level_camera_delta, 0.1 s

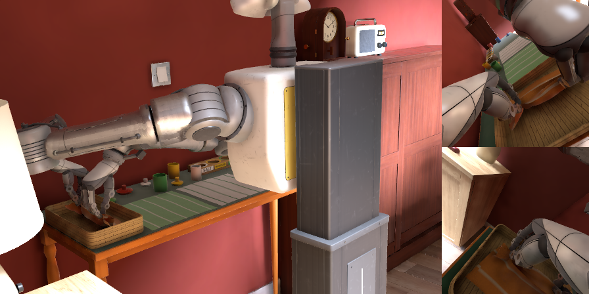R -363 527 1405, 0 100 0, -74 0 -67, 0, tips 19 50 132, 25 63 134, 5 54 134, -12 56 131. L -457 527 1511, 1 100 0, -75 0 -67, 0, tips 18 -48 133, 24 -62 134, 3 -50 134, -11 -52 131. Base. Camera 596, -1 24 97, 100 4 0

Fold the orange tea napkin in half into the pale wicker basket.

R496504496500500500500t503528484i498486494m501490495r500500500 L496504496500500500500t504468482i498516494m502508495r500498501 B500500500
